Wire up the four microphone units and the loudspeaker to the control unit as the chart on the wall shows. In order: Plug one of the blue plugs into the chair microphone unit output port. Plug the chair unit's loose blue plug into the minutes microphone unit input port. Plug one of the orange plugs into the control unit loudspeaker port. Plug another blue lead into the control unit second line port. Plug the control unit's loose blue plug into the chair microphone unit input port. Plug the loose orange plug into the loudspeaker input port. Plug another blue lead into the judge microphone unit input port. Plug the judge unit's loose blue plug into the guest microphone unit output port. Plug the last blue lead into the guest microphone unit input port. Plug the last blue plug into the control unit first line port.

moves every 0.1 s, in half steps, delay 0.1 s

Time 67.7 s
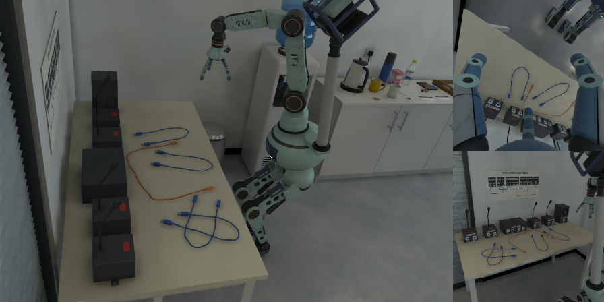C532 R508685718500600500531500405142t500418647i571541647m429541647e589601693

hold
B504502500
B515506500
B529512500
B542517500
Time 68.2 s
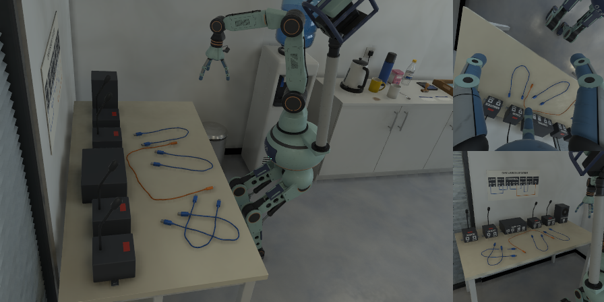C532 R505685715500600500531500405142t500418647i571541647m429541647e587601691

B549520500
B550520500
B546519500
B540516500
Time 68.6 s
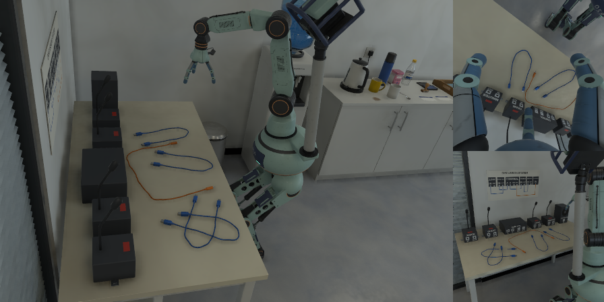C532 R487685700500600500531500405142t500418647i571541647m429541647e571601677

B528511500
B513505500
hold
hold
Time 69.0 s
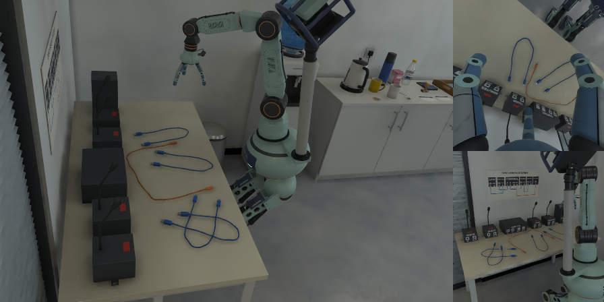C532 R478685692500600500531500405142t500418647i571541647m429541647e560601668

hold
hold
hold
hold
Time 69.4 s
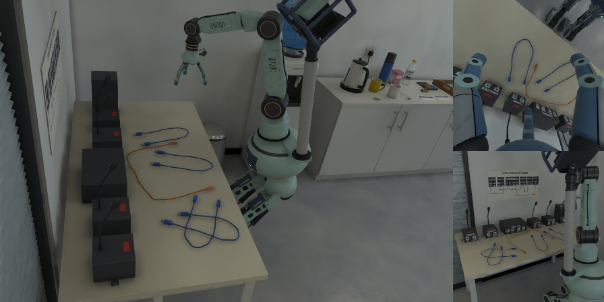C532 R479685693500600500531500405142t500418647i571541647m429541647e560601668

R491518492500504500500t500502500i498499500m502499500
R478540481498508501500t500512500i490494500m510494500
R469558472496518501500i490494500m510494500
R465566466496526501500t500510499i491495499m509495499
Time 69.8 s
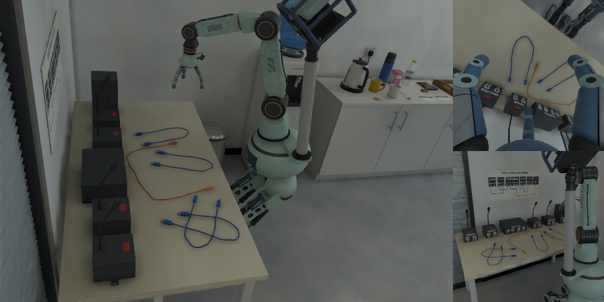C532 R477690691500600500528500404139t500422647i567539647m433539647e558602669

R463572465496530501500t500507499i491495499m509495499
R458578462494534502500t500506500i490495500m510495500
R458578462494534502500t500506500i489494500m511494500
R458578462495532504500t500506500i489494500m511494500
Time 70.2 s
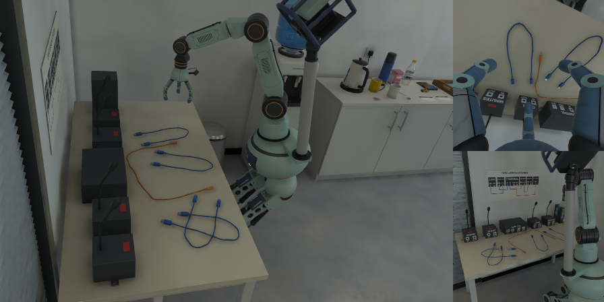C532 R468705683499600497506497400111t500435646i554531646m446531646e547606670

R460576462495532506500t500507500i490494500m510494500
R459578460495534504500t500508500i490494500m510494500
R458576462495532504500t500508500i490494500m510494500
R458576464495532506500t500509500i490494500m510494500
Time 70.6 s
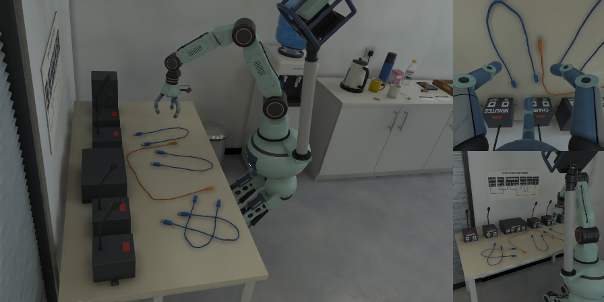C532 R458725673496600494478493403084t500444646i541524647m459524647e534613669

R460578462497534505500t500509500i490494500m510494500
R460574464497532505500t500512500i490494500m510494500
R463568467495528506500t500512500i490494500m510494500
R469560472497524503500t500512500i496497500m504497500
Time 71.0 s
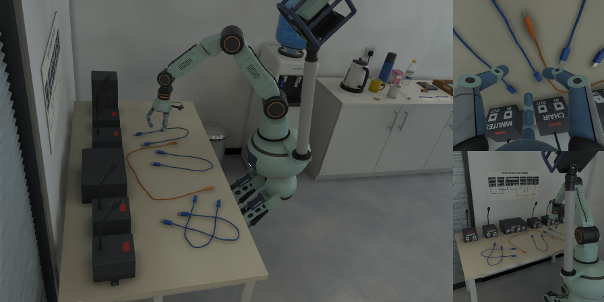C532 R449742665492599493455490411057t500457647i529517647m471517647e522622667

R472550477499516502500t500512500i496497500m504497500
R478538481499508502500t500512500i497498500m503498500
R488524489t500505498i489494496m511494496
R494510495t500503500i498500500m502499500
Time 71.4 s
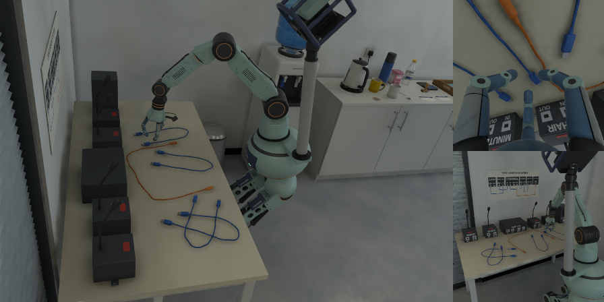C532 R443752661490599493446488417039t500472646i523513647m477513647e515630665

Rt500507498i492496497m508496497
Rt500515495i485492493m515492493
Rt500501500i500500501m500501500
Rt500495502i508504503m492505503
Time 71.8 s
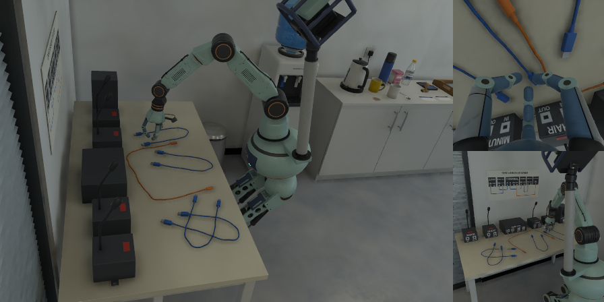C532 R443753660489599492446488417013t500482643i511507642m489507642e514631665

Rt500492504
Ri507504502
R498502499i501501501m498501501
R484512494501504498500t500504499i494497499m505497499
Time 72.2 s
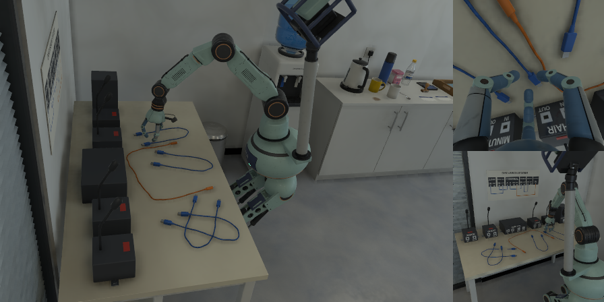C532 R443753660489599492446488417034t500474647i521512646m479513646e514631665

R471522488505506496500t500503500i498499500m502499500
R474528489t500506498i494496498m506496498
R486528494501500498500t500504501i497498501m502498501
R493520498t500504501m502498501
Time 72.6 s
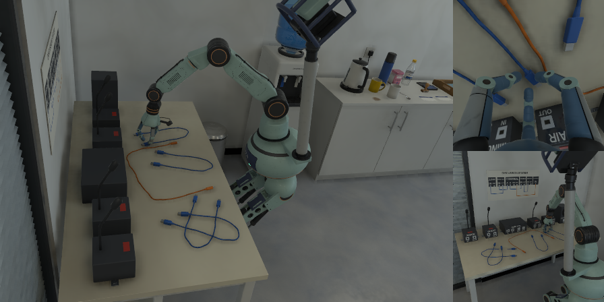C532 R438758658492600495443491418025t500479646i517510646m482510645e510636663

R498512499t500503501i500500501m502499501
R500506500t500505500i502501500m504498500
R500504500t500501500m505498500
R500504500m505498500
